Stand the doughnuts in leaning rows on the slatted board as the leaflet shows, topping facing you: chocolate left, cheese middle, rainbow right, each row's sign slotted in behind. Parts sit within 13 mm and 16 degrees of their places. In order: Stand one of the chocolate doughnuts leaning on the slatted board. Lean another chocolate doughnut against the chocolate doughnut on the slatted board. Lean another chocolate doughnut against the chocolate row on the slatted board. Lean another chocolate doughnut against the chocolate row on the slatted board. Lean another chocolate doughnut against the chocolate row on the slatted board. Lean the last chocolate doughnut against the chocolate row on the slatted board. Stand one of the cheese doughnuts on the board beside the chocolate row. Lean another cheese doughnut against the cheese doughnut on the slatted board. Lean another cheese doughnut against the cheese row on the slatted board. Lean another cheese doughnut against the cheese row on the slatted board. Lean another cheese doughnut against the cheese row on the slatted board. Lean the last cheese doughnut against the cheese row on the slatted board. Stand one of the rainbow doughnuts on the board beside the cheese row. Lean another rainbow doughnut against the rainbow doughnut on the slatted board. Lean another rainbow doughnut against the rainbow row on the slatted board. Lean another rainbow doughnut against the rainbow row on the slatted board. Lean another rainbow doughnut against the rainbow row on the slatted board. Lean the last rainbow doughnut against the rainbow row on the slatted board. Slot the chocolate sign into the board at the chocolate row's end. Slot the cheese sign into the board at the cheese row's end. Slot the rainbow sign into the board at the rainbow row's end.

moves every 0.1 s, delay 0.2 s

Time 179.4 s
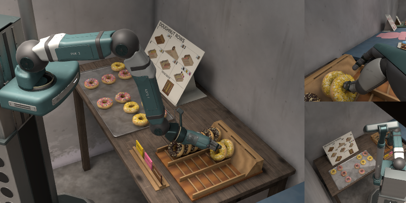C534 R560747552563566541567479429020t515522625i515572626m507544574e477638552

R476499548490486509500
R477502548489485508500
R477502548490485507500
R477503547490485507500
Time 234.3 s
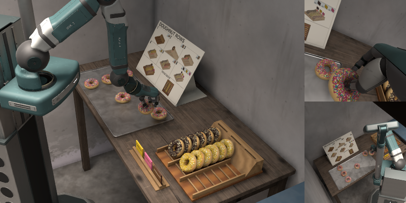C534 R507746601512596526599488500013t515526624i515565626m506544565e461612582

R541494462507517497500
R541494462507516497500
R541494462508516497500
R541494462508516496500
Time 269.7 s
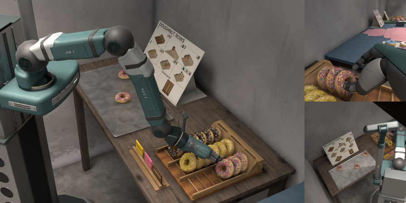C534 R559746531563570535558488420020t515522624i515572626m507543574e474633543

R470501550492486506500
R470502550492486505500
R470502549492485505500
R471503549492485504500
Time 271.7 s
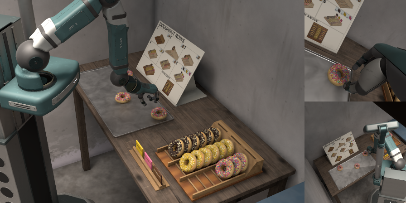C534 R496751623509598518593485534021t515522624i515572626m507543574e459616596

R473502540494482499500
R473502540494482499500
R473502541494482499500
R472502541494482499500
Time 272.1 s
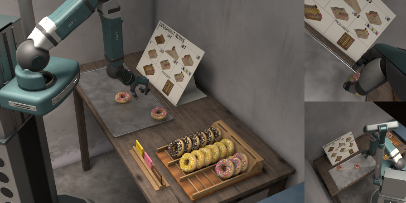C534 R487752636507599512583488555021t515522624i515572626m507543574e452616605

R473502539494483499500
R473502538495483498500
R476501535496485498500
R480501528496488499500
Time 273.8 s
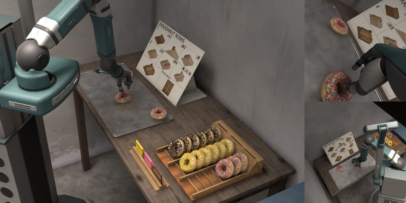C534 R469768662508600500553495584021t515522624i515572626m507543574e444630624

hold
R499500500
hold
hold
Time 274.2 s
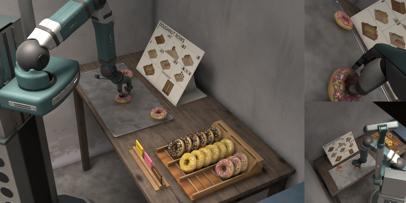C534 R469771662509600500553495584021t515522624i515572626m507543574e445632624

R500500500
Rt500504500i499494499
hold
Rt500504500i500495500
Rt500504500i500501500
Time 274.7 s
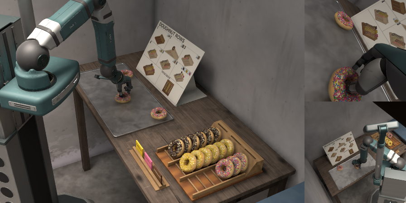C534 R469771662509600501553495584015t515525624i515568625m507543574e445633625

Rt500502500i501497500
R500500500500500500500t501505499i501494499m500500497
R501493499
R501481498500501500500t501506498i501492498m500500497
R505470492501504500500t500507499m500500497
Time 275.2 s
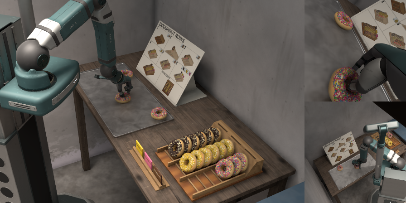C534 R470770662509600500553495584014t515526624i515567625m507543571e444632624

R511463483503508501500m500500497
R518466473504512501500m500500497
R524476465505515502500
R527486460506518502500m500500497
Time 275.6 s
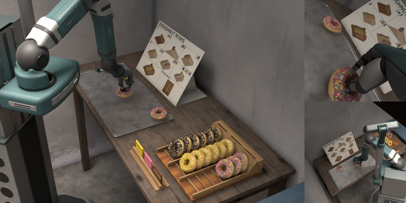C534 R474757656508600504562492578014t515526625i516566625m507543568e444620617

R528491459507518501500
R528493459507518501500
R528494458506518501500t501507498i500494499m500501499
R528495458506518501500
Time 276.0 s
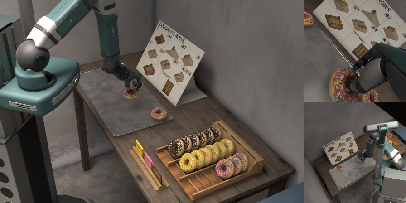C534 R484752640507599512580487559013t515526625i516566625m507543565e451616607

R528495458507518500500
R528494458507518499500
R527494457507518499500
R527494457507518500500
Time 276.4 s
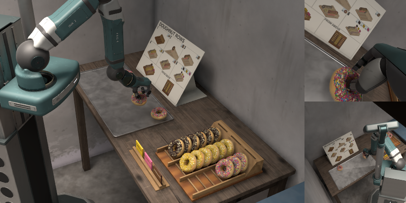C534 R495749624511598519592483535013t515527624i515566625m507544564e458616596

R527495457507518499500
R528495456507518499500
R528494456507518498500
R529494455507518498500
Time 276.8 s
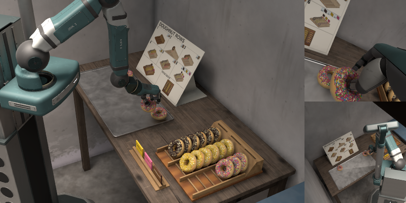C534 R507747607517595526598480508013t515527624i515566625m507544564e463616585

R529494454507517498500
R529494453508517497500
R529494453508518497500
R530494452508517496500
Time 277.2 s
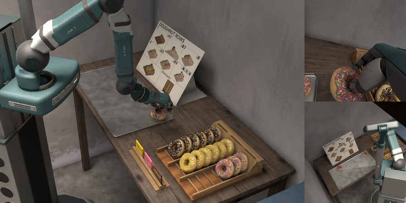C534 R519744590527591531596478481013t515527624i515566625m507544564e466616573

R530493451508517496500
R530493451508516496500
R530493451508516496500
R530494451508515495500
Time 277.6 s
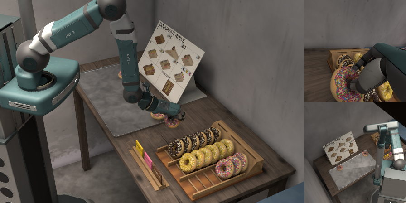C534 R532742571539585534587478456013t515527624i515566625m507544564e469618562

R530494451508515495500
R530494451508514494500
R530493451508513494500
R530495451507513494500
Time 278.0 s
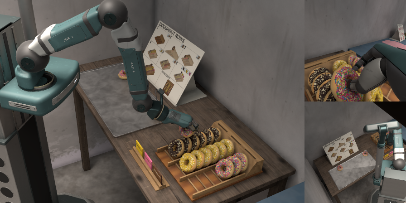C534 R545739551552578534574479436013t515527624i515566625m507544564e470621552

R529499452507512494500
R527507454507511494500
R525517457507510495500
R522526464506508495500
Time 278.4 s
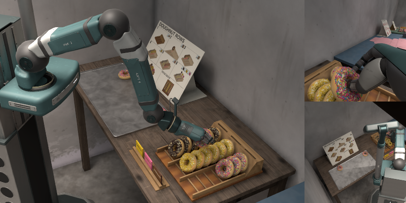C534 R559739530565569532559481421013t515527624i515566625m507544564e472628544

R518533470504507496500
R512534477503505497500
R508529485502503497500
R504519491501502498500
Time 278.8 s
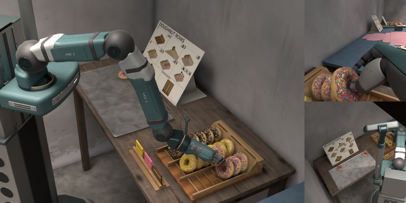C534 R566750520571564531551484416013t515527624i515566625m507544564e476645537

R501509495
hold
hold
hold
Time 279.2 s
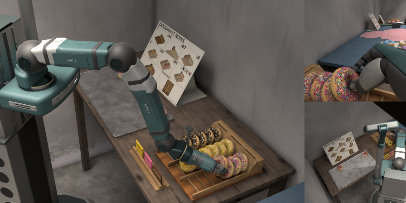C534 R567755518572562530550483415013t515527624i515565625m507544564e477651536

R499506500
R499511500
R499514499
R499514499
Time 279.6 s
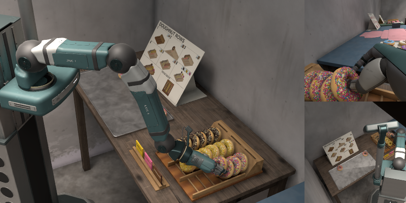C534 R567758518572562530550483415013t515527624i515565625m507544564e477653536

R499514499501501500500
R499512499
R499507499
R499503499
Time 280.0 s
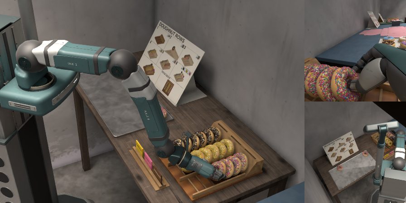C534 R567763517573562530549484414013t515527624i515565625m507544564e478658536

hold
hold
Rt500504500i501495499
Rt500501500i500498500
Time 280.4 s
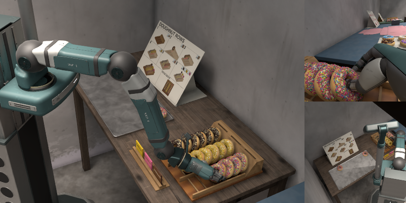C534 R567764517573562530549484414013t516527624i515565625m507544564e478659536

Rt500499500i500501500
Rt500497500i500503500
Rt500496500i500504500
hold
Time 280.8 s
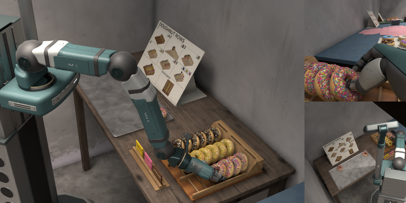C534 R567764517573562530549484414015t516526624i515567626m507544565e478658536

Rt500497500
hold
hold
hold
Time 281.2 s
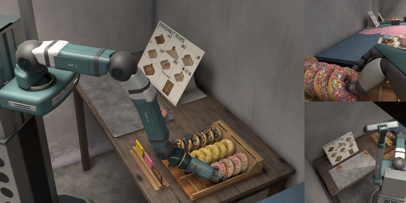C534 R567764517573562530549484414019t516523624i515570626m507544565e478659536

R499499500
R492493496
R484485494499501500500
R480473500499500501500t500501500i500501500m500499503
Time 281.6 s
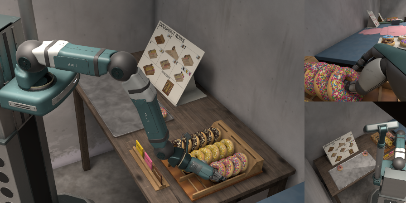C534 R566763517573562530549484414020t516522624i515570626m507544565e477657535

R480464512498498502500m500500506
R481464527497495503500t499500500i500501500m500499507
R481471540496492504500m499500506
R481482549494489505500m499500502
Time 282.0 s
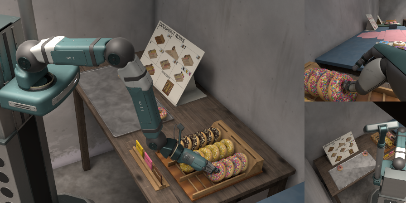C534 R556749523570565530552483417020t515523624i515571626m507543571e475641537

R480491553494488505500m500500502
R479498555494487505500
R478501556494487505500m500500502
R478502556493486505500
